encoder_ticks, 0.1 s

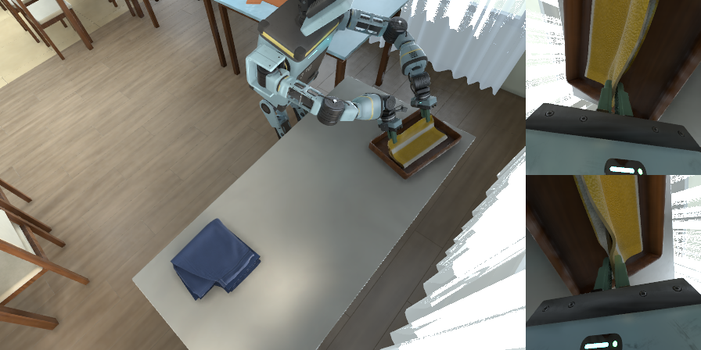R joints 100 4 -107 71 -124 71 6, 602 -14 79, 49 -14 -86, 83 -25 51, 7. L joints 94 32 -94 72 -115 48 -57, 672 197 79, 49 -15 -86, -82 25 -52, 7. Torso joints 471. Base. Camera 844 -1093 1404, -41 35 -84, 77 63 -11
3188,2091,835,2860,635,2861,2118,7,3117,2415,979,2871,744,2595,1398,7,471,0,0,2048

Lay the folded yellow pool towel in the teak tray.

3171,2089,834,2852,637,2852,2117,6,3105,2409,976,2859,755,2598,1387,5,471,0,0,2048
